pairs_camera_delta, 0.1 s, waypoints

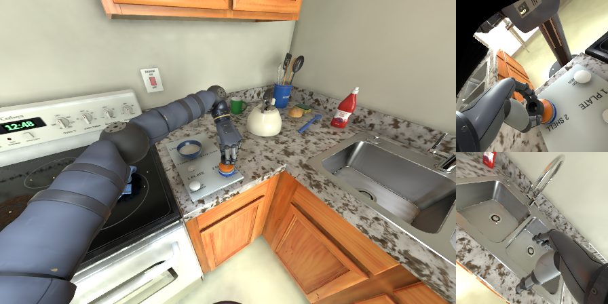R 573 149 220, 0 78 63, 75 -41 51, 96, tips 15 -12 123, 21 106 124, 4 106 125, -13 107 122, -28 104 102. L -6 24 568, 1 77 64, -44 -56 70, 33, tips 15 -20 124, 24 -68 125, 7 -69 125, -10 -43 56, -22 -42 51. Base. Head 4 39. Camera 446, 0 -78 -63

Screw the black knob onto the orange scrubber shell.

R: position x=+0 y=-1 z=+1 rotation rx=+0.2 ry=-0.2 rz=-0.4 | L: position x=-1 y=-1 z=+1 rotation rx=-0.4 ry=+3.7 rz=+4.4 grip=-15 thumb thumb_x=+1 thumb_y=-29 thumb_z=-8 index index_x=-2 index_y=+15 index_z=-4 middle middle_x=-1 middle_y=+15 middle_z=-5 ring ring_x=+0 ring_y=+1 ring_z=+0 little little_x=+0 little_y=+0 little_z=+0 | base forward=+0 left=+0 turn_left=-0.1 | head pan=-0.1 tilt=+0.0
